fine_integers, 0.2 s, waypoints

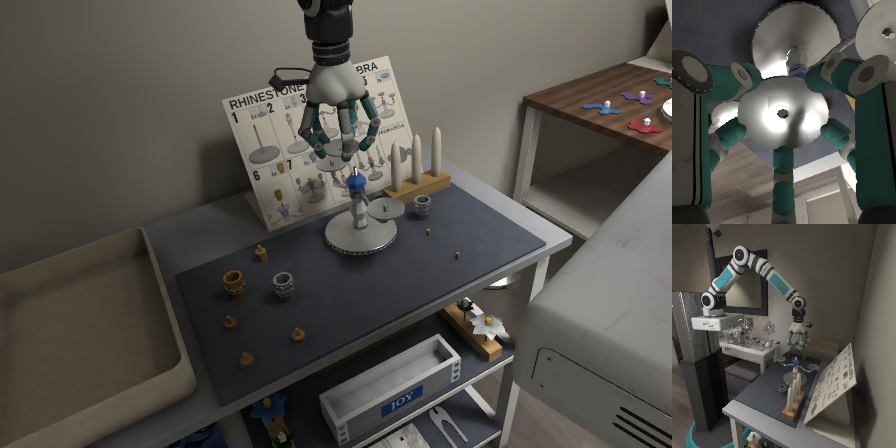R 648 -70 1072, 0 0 -100, -22 -98 0, 62, tips 0 -39 146, 36 -12 146, 23 31 146, -23 31 146, -37 -12 146. Base. Camera 85 414 1437, 63 -50 -59, -68 -73 -10
64816,-7022,107206,-31200,3456,-58,6180,0,-3929,14613,3598,-1153,14637,2261,3120,14637,-2322,3119,14628,-3746,-1239,14634,0,0,0

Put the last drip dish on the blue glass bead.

64810,-9461,106294,-31078,4646,14,4716,0,-3084,14365,2435,-818,14260,1418,2183,14240,-1423,2219,14228,-2446,-940,14234,-11,-16,0
